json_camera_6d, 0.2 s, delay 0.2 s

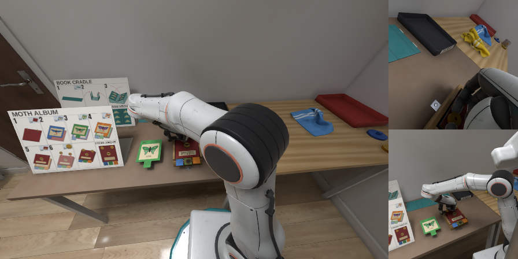R -80 54 710, 0 71 70, 96 -20 21, 7, tips 25 46 154, 25 87 155, 9 62 95, -14 58 84, -30 58 76. Base. Camera 594, 0 -71 -70
{"arm": {"position": [-0.080, 0.054, 0.710], "rotation": [-0.290, -0.675, 0.679, 0.957, -0.203, 0.207], "gripper": 0.007, "thumb": [0.025, 0.046, 0.154], "index": [0.025, 0.087, 0.155], "middle": [0.009, 0.062, 0.095], "ring": [-0.014, 0.058, 0.084], "little": [-0.030, 0.058, 0.076]}, "base": [0.000, 0.000, 0.000]}

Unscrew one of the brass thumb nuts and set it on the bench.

{"arm": {"position": [-0.077, 0.052, 0.711], "rotation": [-0.905, -0.303, 0.300, 0.426, -0.641, 0.638], "gripper": 0.000, "thumb": [0.025, 0.055, 0.151], "index": [0.026, 0.082, 0.153], "middle": [0.009, 0.063, 0.090], "ring": [-0.014, 0.060, 0.080], "little": [-0.030, 0.059, 0.072]}, "base": [0.000, 0.000, 0.000]}
